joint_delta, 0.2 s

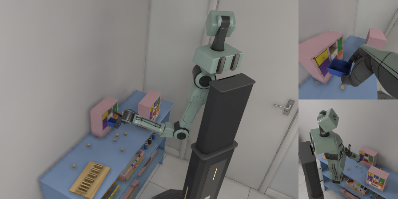R joints -59 4 106 -44 -95 110, 464 328 156, 38 31 -87, 62 -78 -1, 29, tips 19 23 148, 20 88 150, 8 54 75, -13 52 67. Torso joints 756. Base. Camera -850 931 1375, 69 -44 -57, -49 -87 8

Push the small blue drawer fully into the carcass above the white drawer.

R541510528493481470485t501516497i502484497m500500500r500499500 B500500500
